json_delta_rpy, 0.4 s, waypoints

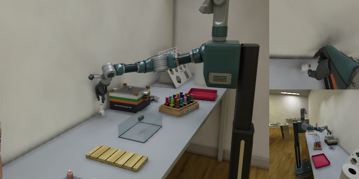R 720 30 997, -1 0 -100, 78 -63 -1, 27, tips 15 18 124, 15 76 125, 6 43 74, -10 40 66, -22 39 60. Base. Camera -6 1419 1488, 33 -91 -27, -94 -34 -2

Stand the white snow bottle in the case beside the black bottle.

{"arm": {"position": {"x": -0.7, "y": -1.4, "z": -20.9}, "rotation": {"roll": 0.0, "pitch": 0.1, "yaw": -0.5}, "grip": 0.21, "thumb": {"thumb_x": 0.0, "thumb_y": 5.0, "thumb_z": 0.0}, "index": {"index_x": 0.0, "index_y": -5.0, "index_z": 0.0}, "middle": {"middle_x": -0.1, "middle_y": 0.2, "middle_z": -0.6}, "ring": {"ring_x": 0.0, "ring_y": 0.0, "ring_z": -0.2}, "little": {"little_x": 0.5, "little_y": 0.0, "little_z": -0.5}}}
